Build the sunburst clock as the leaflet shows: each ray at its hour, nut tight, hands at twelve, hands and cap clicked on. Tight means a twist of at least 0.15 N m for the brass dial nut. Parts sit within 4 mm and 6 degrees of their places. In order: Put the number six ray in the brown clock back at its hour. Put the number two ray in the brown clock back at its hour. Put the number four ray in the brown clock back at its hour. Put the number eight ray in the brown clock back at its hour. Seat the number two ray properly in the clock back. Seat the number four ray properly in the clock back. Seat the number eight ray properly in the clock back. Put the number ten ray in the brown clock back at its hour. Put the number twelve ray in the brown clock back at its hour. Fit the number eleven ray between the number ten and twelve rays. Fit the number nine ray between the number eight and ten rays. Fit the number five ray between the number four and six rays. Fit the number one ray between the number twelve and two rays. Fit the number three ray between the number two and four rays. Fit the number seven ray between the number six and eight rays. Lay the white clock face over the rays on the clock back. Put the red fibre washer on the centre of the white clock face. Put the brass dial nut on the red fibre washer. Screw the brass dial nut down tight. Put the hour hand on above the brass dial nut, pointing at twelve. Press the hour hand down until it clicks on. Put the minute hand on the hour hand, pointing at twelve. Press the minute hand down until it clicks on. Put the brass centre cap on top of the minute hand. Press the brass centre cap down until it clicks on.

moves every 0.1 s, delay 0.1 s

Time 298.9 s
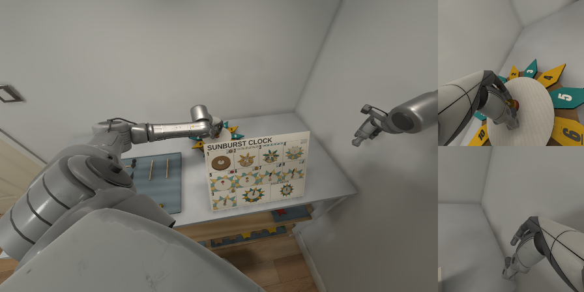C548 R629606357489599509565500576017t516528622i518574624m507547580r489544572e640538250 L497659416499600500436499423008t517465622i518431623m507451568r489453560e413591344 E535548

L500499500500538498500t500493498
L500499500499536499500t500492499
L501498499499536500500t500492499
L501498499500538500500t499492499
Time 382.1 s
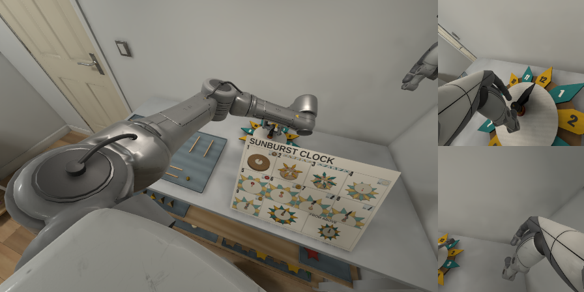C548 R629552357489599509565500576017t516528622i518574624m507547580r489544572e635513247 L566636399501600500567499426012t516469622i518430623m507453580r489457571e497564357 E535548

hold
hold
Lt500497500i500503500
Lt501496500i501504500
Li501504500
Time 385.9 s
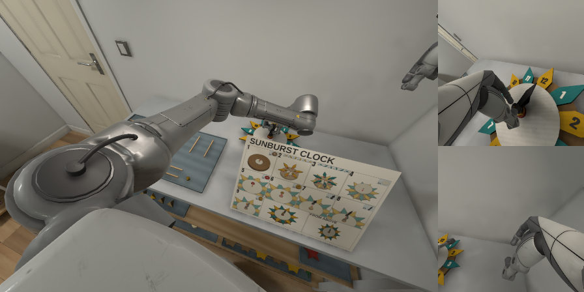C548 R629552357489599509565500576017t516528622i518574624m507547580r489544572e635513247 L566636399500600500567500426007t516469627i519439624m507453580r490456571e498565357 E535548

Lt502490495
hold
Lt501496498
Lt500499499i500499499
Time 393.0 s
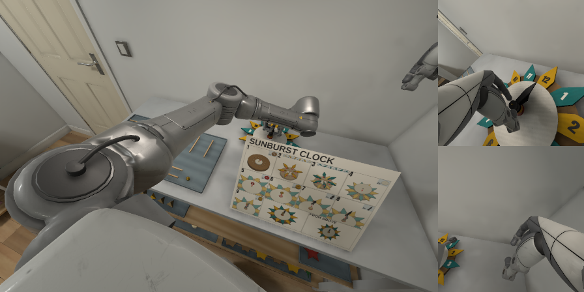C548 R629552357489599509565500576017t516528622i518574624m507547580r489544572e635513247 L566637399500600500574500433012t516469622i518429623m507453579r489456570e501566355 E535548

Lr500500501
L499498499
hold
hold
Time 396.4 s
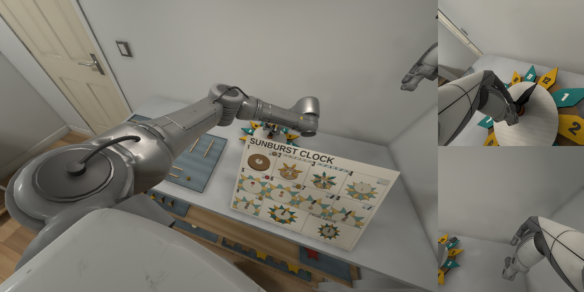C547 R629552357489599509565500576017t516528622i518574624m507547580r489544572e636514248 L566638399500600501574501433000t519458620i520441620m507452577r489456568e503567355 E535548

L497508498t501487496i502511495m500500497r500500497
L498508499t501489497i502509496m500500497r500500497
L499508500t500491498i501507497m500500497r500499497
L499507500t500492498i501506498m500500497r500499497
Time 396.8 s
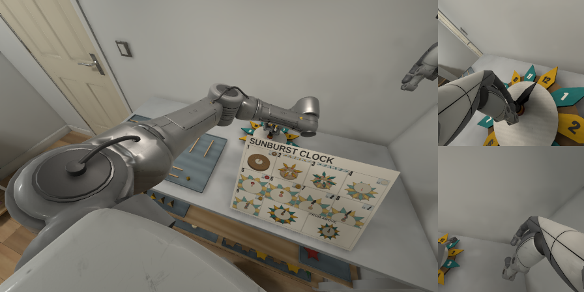C547 R629552357489599509565500576017t516528622i518574624m507547580r489544572e635514248 L566638399500600501574501433000t519457619i520443620m507452573r489456565e503567355 E535548

L498505499t500493498m500500497r500499497
L498502499t500494499i501504499m500500497r500499498
L498498499t500495499m500500497r500499498
L498495499t500496499i500503499m500499498r500499499
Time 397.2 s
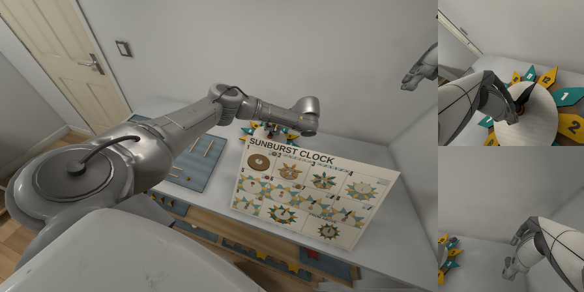C548 R629552357489599509565500576017t516528622i518574624m507547580r489544572e635514248 L566637399500600500574500433000t519457620i520443621m507452569r489455561e502567355 E535548

L498492499t500497500i500502500
Lt499502501i499497502
Lt499504502i499496503m500501504r500501503
L499499499i499495502m499502512r500504508
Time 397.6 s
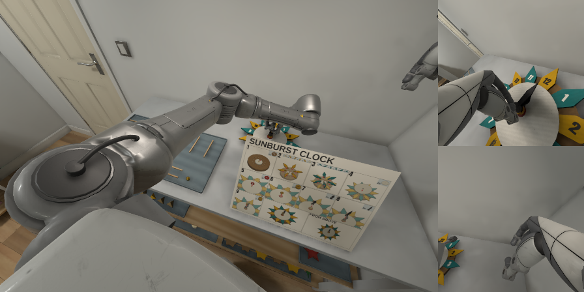C548 R629552357489599509565500576017t516528622i518574624m507547580r489544572e635513247 L566636399500600500574501433000t518457621i520441622m507451568r489454560e501565355 E535548

Lr500504508
L499497499t500502500i500498500r500501506
L498489499500501500500t499505500i499496500r500499504
L496477500500502500500t499508500i499493500e498485505
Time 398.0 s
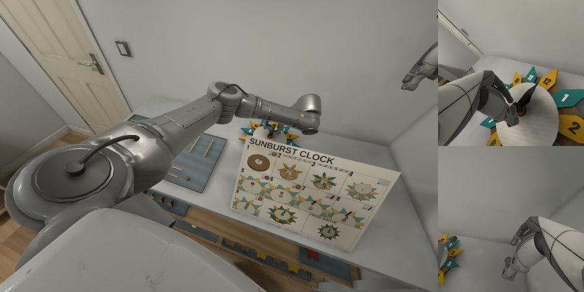C548 R629552357489599509565500576017t516528622i518574624m507547580r489544572e635513247 L566635398499600500574501433000t518461622i519437624m507454579r489457569e501565355 E535548

L491463502500509500500t499508500i499493500
L484454505500517500500
L477460508499524500500
L473471509499528500500
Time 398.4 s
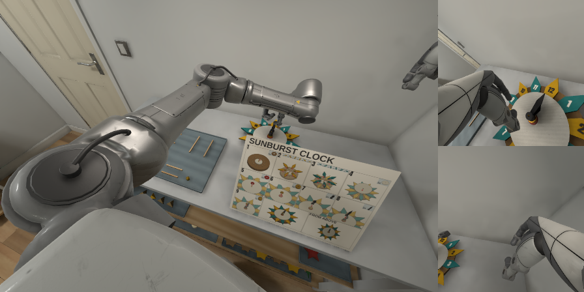C548 R629552357489599509565500576017t516528622i518574624m507547580r489544572e635513247 L561618400500600501561501420012t516470622i518429624m507453580r489457571e492555361 E535548

L472481510499530500500e449481514
L472487510499531500500
L473490509499531500500
L474490509499531499500
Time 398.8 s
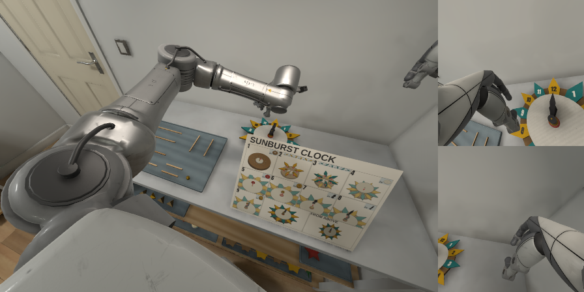C548 R629550357489599509565500576017t516528622i518574624m507547580r489544572e635513247 L550610405499600501519501402013t516470622i518429624m506453580r489457571e470545367 E535548

L475493508499531499500e451491500
L475495508500531499500e455490497
L475496506500531499500
L475498504499531499500
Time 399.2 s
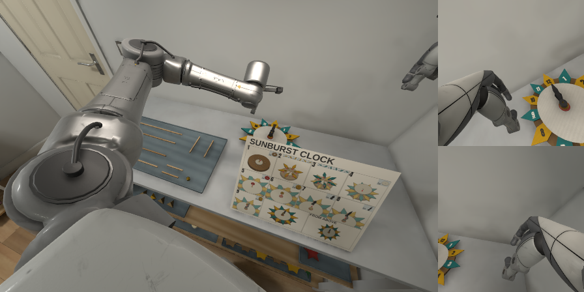C548 R629552357489599509565500576017t516528622i518574624m507547580r489544572e636513247 L540609408499600500473500404013t516470622i518429624m506453580r489457571e448542367 E535548

L474499502499531499500
L473500498500530499500
L471501492500530499500
L469504487499531499500
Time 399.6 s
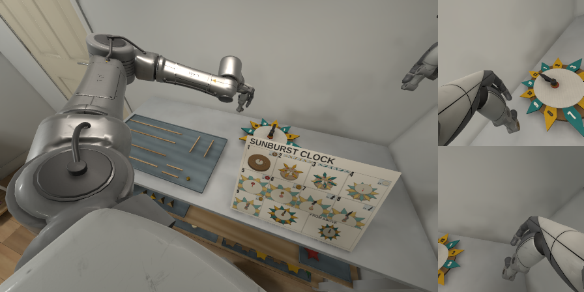C548 R629552357489599509565500576017t516528622i518574624m507547580r489544572e636513247 L529608408500600501433500426013t516470622i518429624m506453580r489457571e430538363 E535548

L466506480499531499500e473482487
L463507474499531500500e474483486
L461509466499530500500e473485484
L459512460499530500500
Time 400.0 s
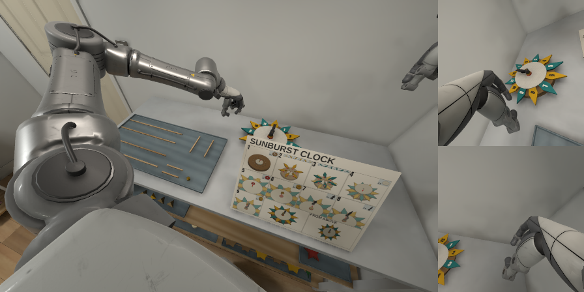C548 R629552357489599509565500576017t516528622i518574624m507547580r489544572e636513247 L514611399500600500406500465013t516470622i518429624m506453580r489457571e416532356 E535548

L458513455499529500500
L459514452499527500500
L460515451499525500500
L461517451498523501500
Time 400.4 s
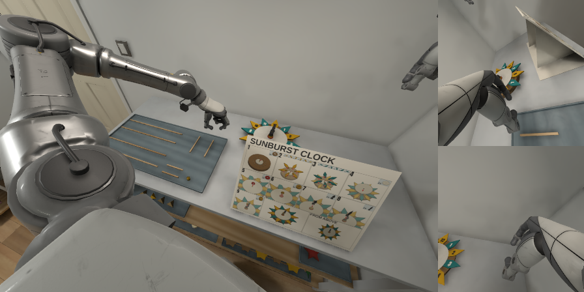C548 R629552357489599509565500576017t516528622i518574624m507547580r489544572e636513247 L496617380501600501400501506013t516470622i518429624m506453580r489457571e402527347 E535548

L462520451498522501500
L463522451498521501500
L465526452499520501500
L467530454499518501500
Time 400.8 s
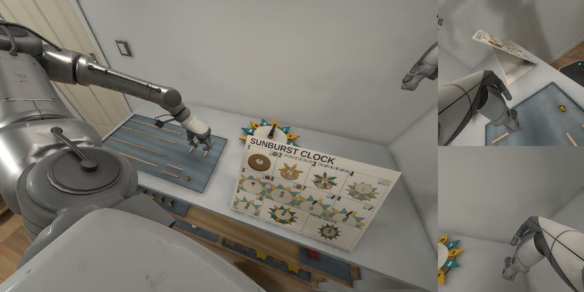C548 R629552357489599509565500576017t516528622i518574624m507547580r489544572e636513247 L479626359501600501407500537013t516470622i518429624m506453580r489457571e393526339 E535548

L471536460499515501500e499507501
L477539468499512501500
L487534480499508501500
L494526490
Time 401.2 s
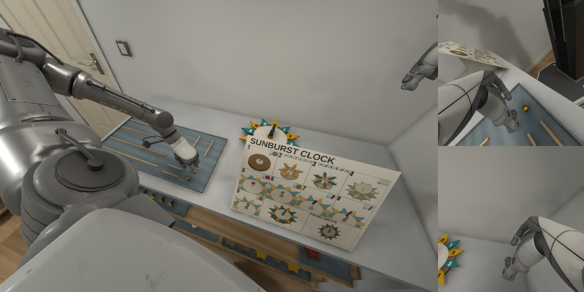C548 R629552357489599509565500576017t516528622i518574624m507547580r489544572e636513248 L468642344500600500417500556013t516470622i518429624m506453580r489457571e391529338 E535548

L498513496
hold
L500499498
hold
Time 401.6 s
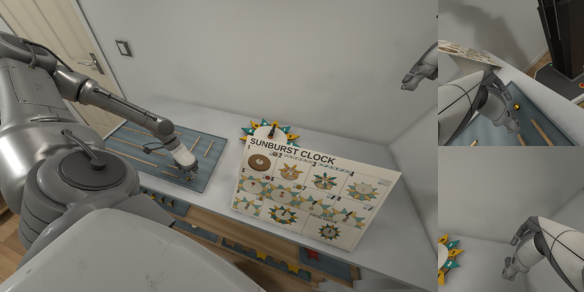C548 R629552357489599509565500576017t516528622i518574624m507547580r489544572e636513247 L467648343500600500418500557013t516470622i518429624m506453580r489457571e392533340 E535548

hold
hold
L501499499
L502499498
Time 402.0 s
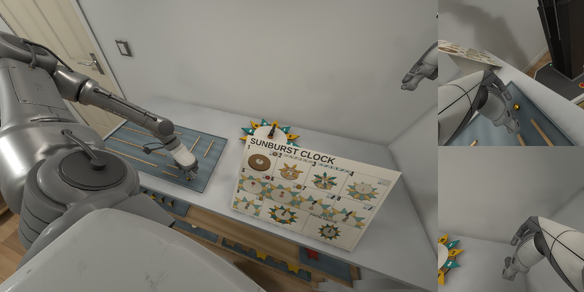C548 R629552357489599509565500576017t516528622i518574624m507547580r489544572e636513248 L467648343500600500418500557013t516470622i518429624m506453580r489457571e392533340 E535548

hold
hold
hold
L501506498
L501512498
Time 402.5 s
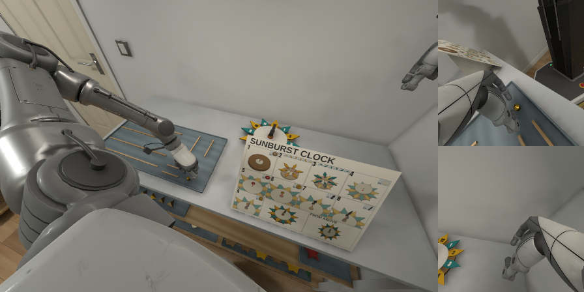C548 R629552357489599509565500576017t516528622i518574624m507547580r489544572e636513248 L468648343500600500418500557013t516470622i518429624m506453580r489457571e393533341 E535548

L500513498
L499510498
L500505498
hold
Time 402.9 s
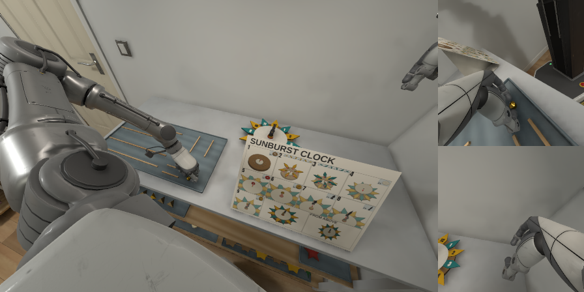C548 R629552357489599509565500576017t516528622i518574624m507547580r489544572e636513247 L468653342500600499418500557013t516470622i518429624m506453580r489457571e394537342 E535548

hold
hold
Lt500498500i500501501
Lt501495500i500504501
Lt501495500
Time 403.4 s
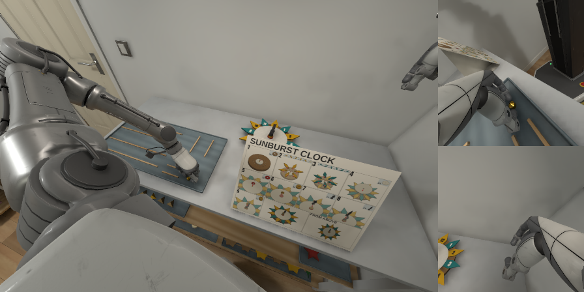C548 R629552357489599509565500576017t516528622i518574624m507547580r489544572e636513248 L468653342500600499418500557012t516469622i518430624m506453580r489457571e394537343 E535548

Lt501495500i501505500
Lt501495500i501506500
Lt501495500
Lt500499499i500501499
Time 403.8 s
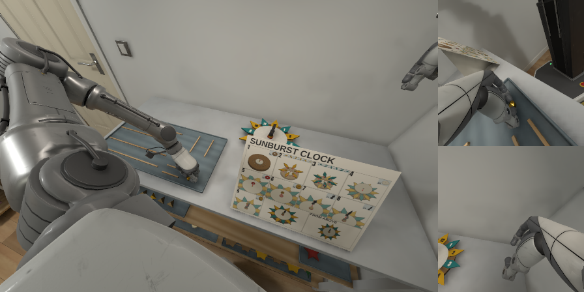C548 R629552357489599509565500576017t516528622i518574624m507547580r489544572e636514248 L468653342500600499418500557004t517463623i519434624m506454580r489457571e394537343 E535548

Lt500496498i500504498m500499499r500500499
L499499499t501494498i501506497m500500496r500500497
L500490499
L504480500t500496499i501504499m500500497r500500497
